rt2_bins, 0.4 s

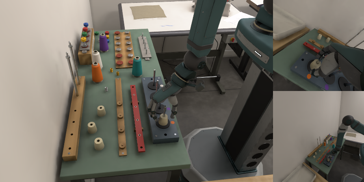R 488 166 901, -4 26 -97, 100 -4 -5, 47, tips 15 15 125, 22 77 125, 4 78 125. Base. Camera 669 683 1513, -11 -74 -67, -99 14 0

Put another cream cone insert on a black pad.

0 128 128 139 128 128 128 124 128 127 128 128 130 128 128 131 128 128 128 128
